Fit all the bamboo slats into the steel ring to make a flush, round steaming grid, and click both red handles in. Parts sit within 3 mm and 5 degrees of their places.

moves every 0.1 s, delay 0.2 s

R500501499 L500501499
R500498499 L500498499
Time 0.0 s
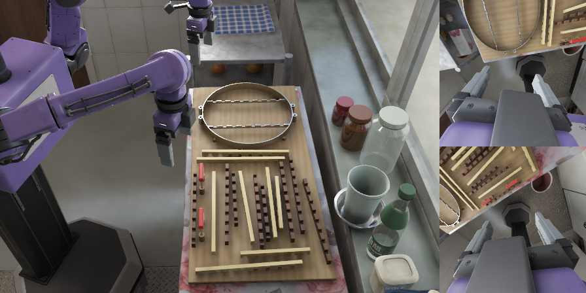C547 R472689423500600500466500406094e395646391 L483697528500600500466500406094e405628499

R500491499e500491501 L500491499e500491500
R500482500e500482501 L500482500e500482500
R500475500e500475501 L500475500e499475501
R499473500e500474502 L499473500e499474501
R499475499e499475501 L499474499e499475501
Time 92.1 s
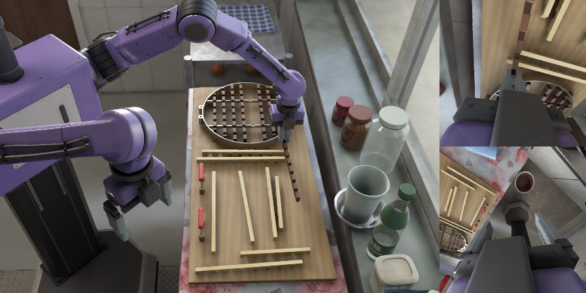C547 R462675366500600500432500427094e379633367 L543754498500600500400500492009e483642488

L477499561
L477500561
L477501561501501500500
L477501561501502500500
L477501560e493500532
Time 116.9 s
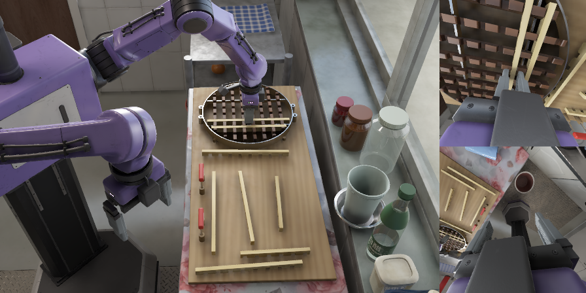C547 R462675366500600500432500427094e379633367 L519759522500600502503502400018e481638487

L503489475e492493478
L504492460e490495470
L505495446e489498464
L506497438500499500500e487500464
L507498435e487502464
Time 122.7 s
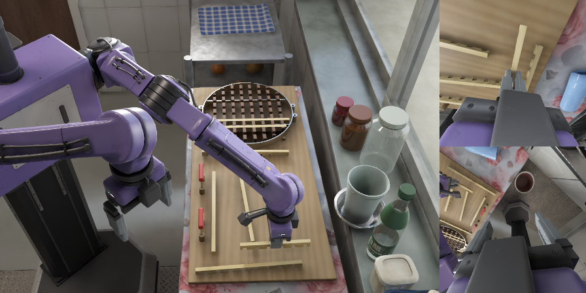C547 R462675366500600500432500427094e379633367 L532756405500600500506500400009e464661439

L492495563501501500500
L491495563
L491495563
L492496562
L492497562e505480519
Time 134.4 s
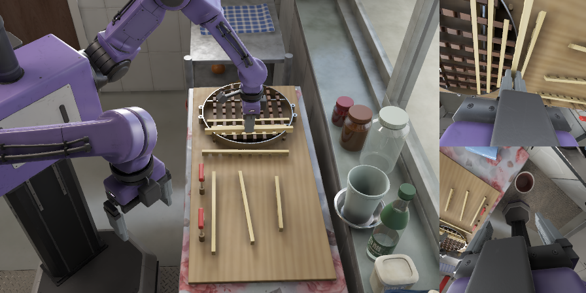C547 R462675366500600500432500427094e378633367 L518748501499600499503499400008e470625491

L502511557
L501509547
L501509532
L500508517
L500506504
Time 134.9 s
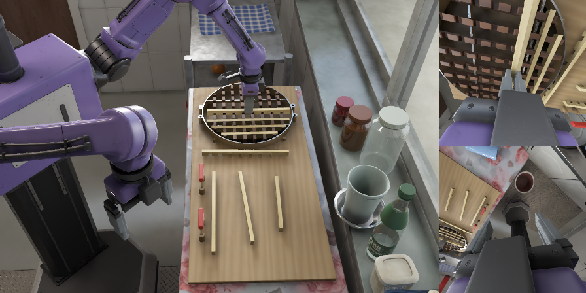C547 R462675367500600500432500427094e378633366 L519753529500600499502499400008e473630510

hold
L500499494
hold
hold
hold
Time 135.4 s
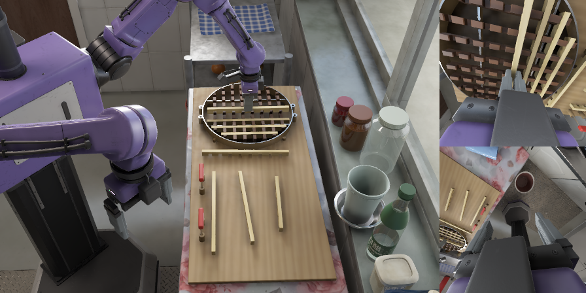C547 R462675366500600500432500427094e378633365 L519754530500600500502500400008e474630509

L500502501
L500503502
L500503503
hold
hold
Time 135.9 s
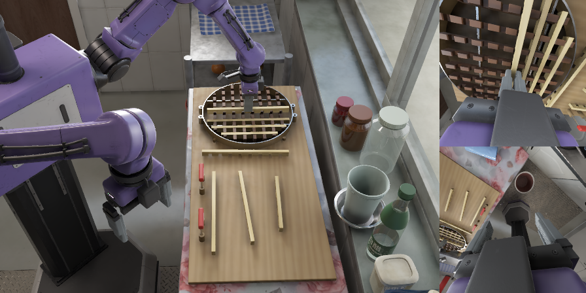C547 R462675366500600500431500427094e378633366 L519755530500600500502500400008e474631511

hold
hold
hold
L500502495
L499504493501500501500
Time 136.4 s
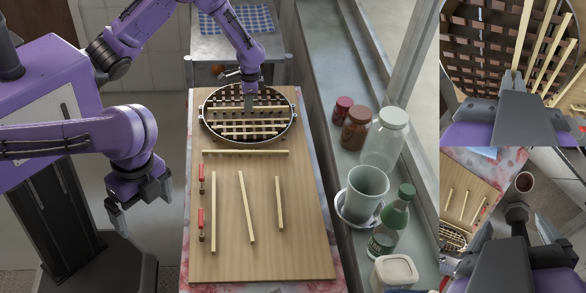C547 R462675368500600500432500427094e378633366 L519755531500600499502499400008e474631510

L499506493
L500506495
L500505498
hold
hold
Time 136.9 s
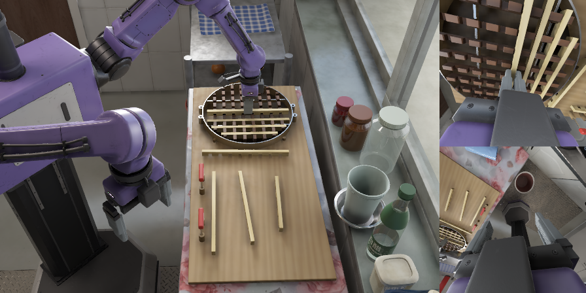C547 R462675366500600500431500427094e378633365 L519757529499600500502500400008e475632509

hold
hold
hold
hold
L500500496
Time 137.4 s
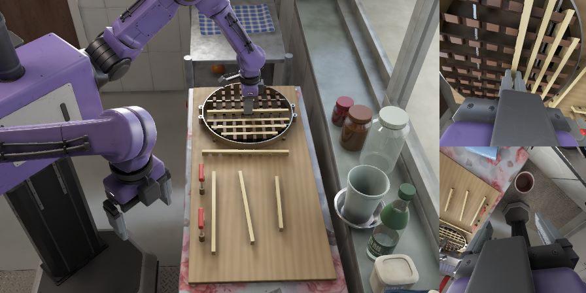C547 R462675367500600500432500427094e378633366 L519757530499600500502500400008e475633510

L500499494
hold
hold
hold
hold
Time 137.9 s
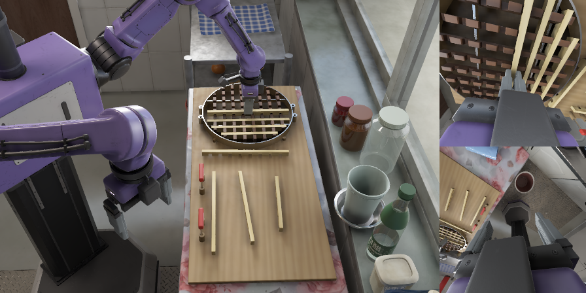C547 R462675366500600500432500427094e378633365 L519757529500600501502501400008e475632509

L499501498
L499502499
L499505499
L500507499
L500506499
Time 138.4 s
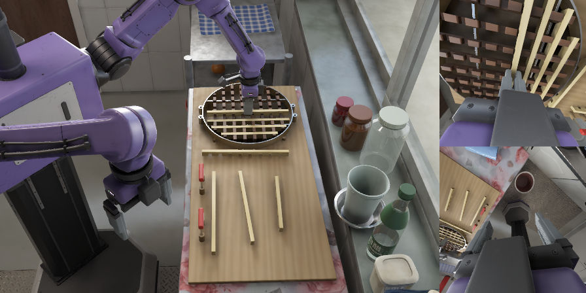C547 R462675366500600500432500427094e378633365 L519758529499600500502500400008e475632509

hold
hold
hold
hold
L500500498500500500510
hold
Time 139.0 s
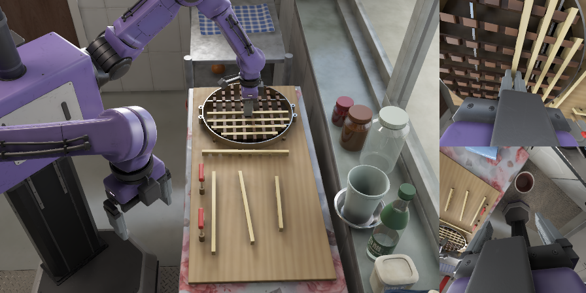C547 R462675366500600500432500427094e378633365 L519759530499600500502500400008e476633509

hold
hold
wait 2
L500497497
L499491493
L499487482
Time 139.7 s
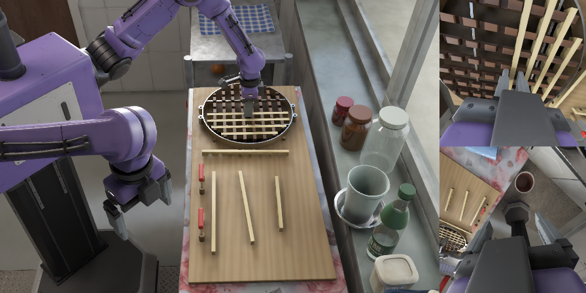C547 R462675366500600500432500427094e378633365 L519759529499600500502500400018e476633509

L497487467500501500500
L497491453
L496495443500502500500
L496500439
L496504437
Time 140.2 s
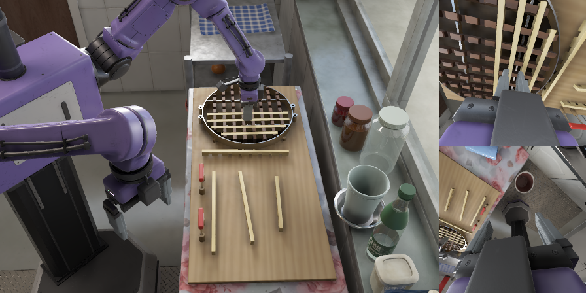C547 R462675366500600500432500427094e378633365 L518754515499600500501500400018e473628500

L496507441500501500500
L496510449
L498512463499501500500
L499514480
L500512493
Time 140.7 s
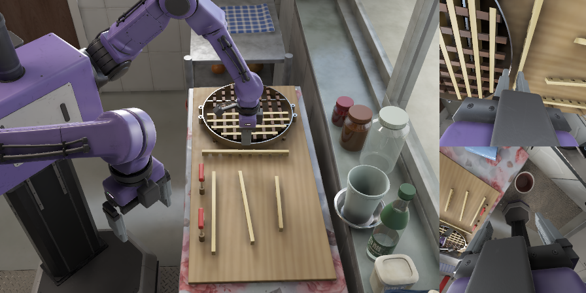C547 R461675365500600500431500427094e378633366 L516757490500600501500501400018e474629486

L500509501
hold
hold
hold
hold
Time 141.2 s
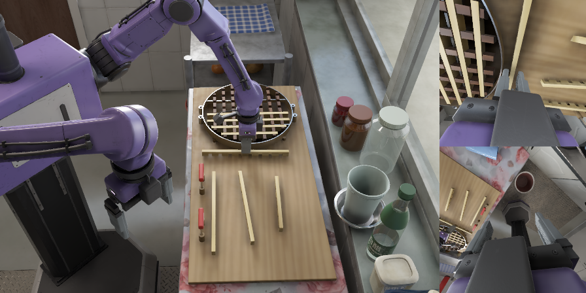C547 R462675368500600500432500427094e378633367 L516760489499600499499499400018e476631486

hold
hold
L500500496
L500500496
hold
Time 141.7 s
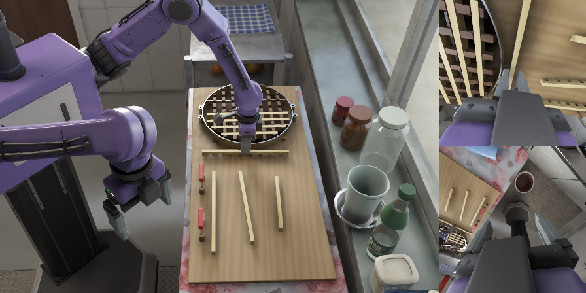C547 R462675366500600500432500427094e378633366 L516760488500600500499500400018e475631485

hold
hold
L501502504
L500502504
L500505502
